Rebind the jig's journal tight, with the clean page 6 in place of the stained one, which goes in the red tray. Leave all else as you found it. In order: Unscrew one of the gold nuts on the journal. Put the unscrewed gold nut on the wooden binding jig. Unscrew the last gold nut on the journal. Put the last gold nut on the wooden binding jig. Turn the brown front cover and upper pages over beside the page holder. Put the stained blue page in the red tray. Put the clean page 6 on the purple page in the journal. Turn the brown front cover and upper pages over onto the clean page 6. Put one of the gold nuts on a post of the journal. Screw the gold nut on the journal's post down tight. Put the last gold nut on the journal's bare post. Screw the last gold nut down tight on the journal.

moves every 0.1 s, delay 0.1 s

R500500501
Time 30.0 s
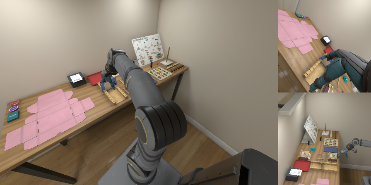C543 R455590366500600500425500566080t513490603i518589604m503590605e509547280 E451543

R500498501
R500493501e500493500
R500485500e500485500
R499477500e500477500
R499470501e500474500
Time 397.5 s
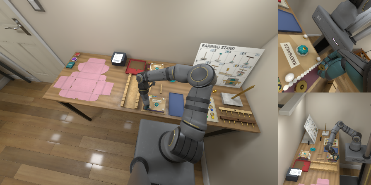C559 R511666323500600500506500400014t512525604i518553605m504551605e561576313 E509560

R501499500500576500500t502512497
R501499500500577501500t503514496i499492498
R501500500500577501500i499492497m500496498
R501500500500573501500
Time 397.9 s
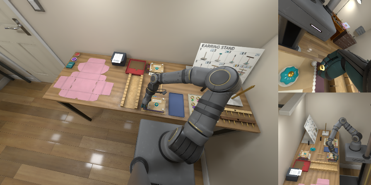C559 R511666323501600501427501432014t512525604i518553605m504551605e573570303 E509560

R501500500499551501500t503514496
R502500500500527500500
hold
R501499500500502500500t503509497i499494498m500497499
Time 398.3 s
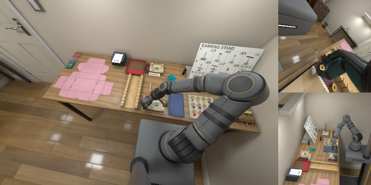C559 R511666323500600500400500492013t512526604i518553605m503551605e578563292 E509560

hold
hold
R500500500500497500500t501507498i500495499m500498499
R500500500500491500500t500502500i500498500m500499500
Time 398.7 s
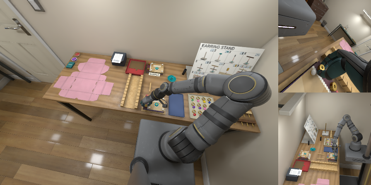C559 R511666323500600500400500494014t513526604i517554605m503551605e578563292 E509560

R500499500500470500500t500499500i500501500m500501500e493508516
R500499500500449500500t500499500i500501500m500502500
R500500500500433500500t500499500i500502500m500503500
R501500501500428500500t499498500i500503500m500503500
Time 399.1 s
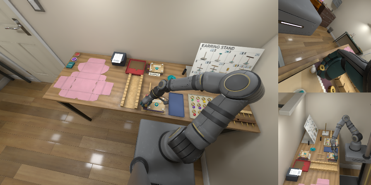C559 R511666323500600500406500467017t513524604i518555605m503552605e576565296 E509560

R501500500500426500500t499496500i500504500m500504500
R501500500500426499500i500502500
R500500500500426499500t500498500m500504500
R500500501500430499500
